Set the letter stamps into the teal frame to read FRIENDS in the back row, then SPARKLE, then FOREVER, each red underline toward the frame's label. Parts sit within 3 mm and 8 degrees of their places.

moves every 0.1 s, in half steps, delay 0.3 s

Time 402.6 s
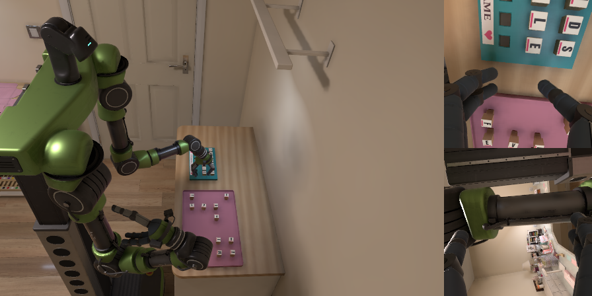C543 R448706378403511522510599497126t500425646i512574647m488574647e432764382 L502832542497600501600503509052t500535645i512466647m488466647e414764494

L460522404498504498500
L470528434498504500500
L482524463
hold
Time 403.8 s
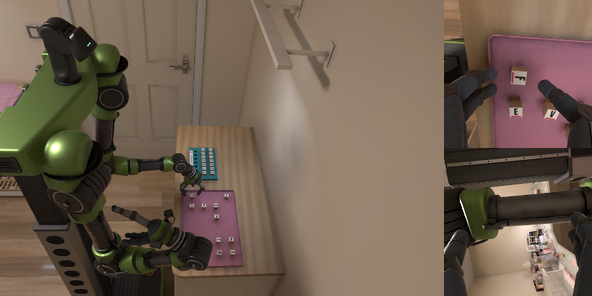C543 R448706378403511522510599497126t500425646i512574647m488574647e432764381 L491837513498600500600502506050t500534645i512467647m488467647e394762487

L498514500t500497499i500503499m500503499
Lt500498500i500503500m500503500
Lt500498499i500502499m500503499
Lt500492498i500507498m500507498
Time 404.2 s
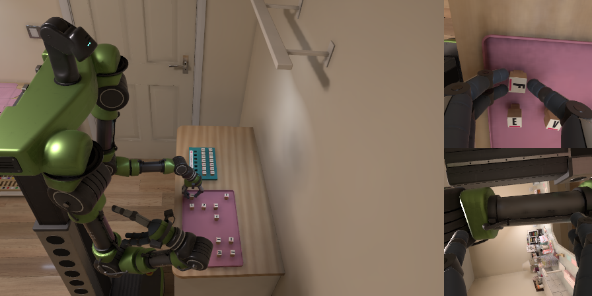C543 R448706378403511522510599497126t500425646i512574647m488574647e432764381 L492842513498600499600502506021t500519645i512481647m488482647e396762488

Lt500488496i500510497m500510497
L498496500t500487496i500510497m500510497
L498488500
L498468500
L498446506
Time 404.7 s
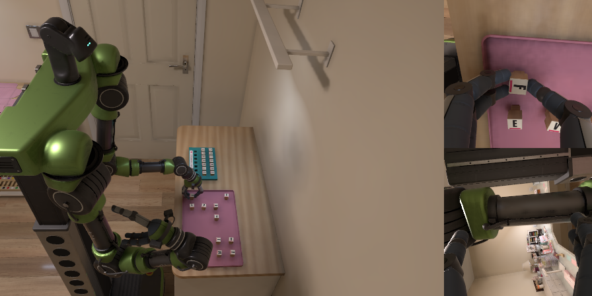C543 R448706378403511522510599497126t500425646i512574647m488574647e432764381 L492842513498600499600502506018t500518645i512483646m488483646e396762488

L500432534502498498500m500511496
L504428570504496498500
L508446604504494502500
L509466626502494504500
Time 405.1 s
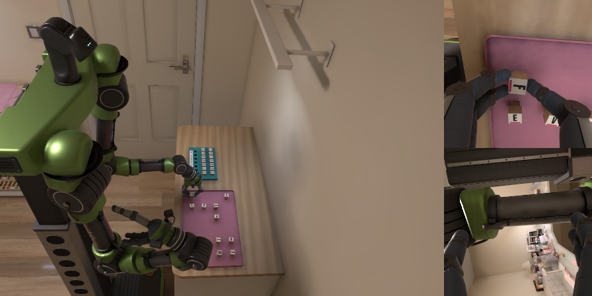C543 R448706378403511522510599497126t500425646i512574647m488574647e432764381 L492838513498600499600502506017t500517645i512483646m488483647e395762487

L508486636502496506500
L506494642500498506500
L504498642500498506500
L502498642500500506500
